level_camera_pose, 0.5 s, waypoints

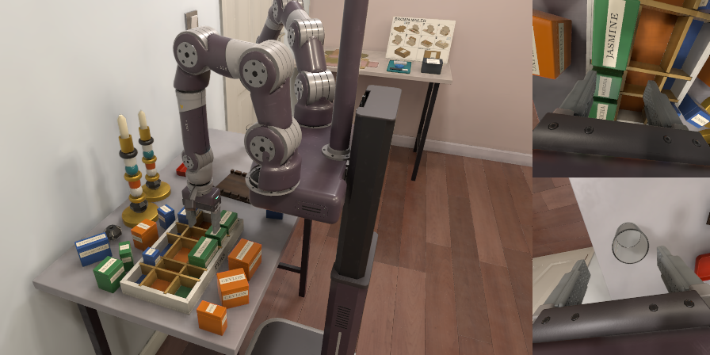R 0 575 1563, 0 100 0, -35 0 -94, 94. L -173 701 868, 0 100 0, -94 0 34, 66. Base. Camera 813, 0 53 85, 100 -1 0
R500644641500600500465500406094 L457675467500600500406500534066 B500500500

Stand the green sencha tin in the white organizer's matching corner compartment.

L414675446500600500407500537066
